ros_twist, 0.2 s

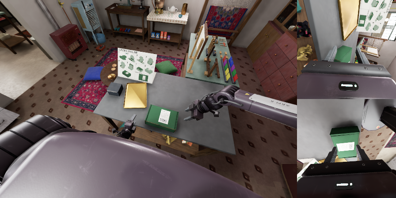R 473 -119 996, -2 34 -94, -100 -4 0, 60. L 361 226 889, 90 4 -43, 43 2 90, 60. Base. Head 20 56. Camera 121 24 1604, 52 19 -83, 34 -94 0

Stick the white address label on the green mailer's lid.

right_twist: {linear: {x: -0.005, y: -0.001, z: 0.000}, angular: {x: 0.00, y: 0.00, z: 0.00}}
right_gripper: {position: 0.060}
left_twist: {linear: {x: 0.001, y: 0.002, z: -0.001}, angular: {x: 0.00, y: 0.00, z: 0.00}}
left_gripper: {position: 0.060}
cmd_vel: {linear: {x: 0.000, y: 0.000}, angular: {z: 0.00}}
head: {pan: 0.00, tilt: 0.00}
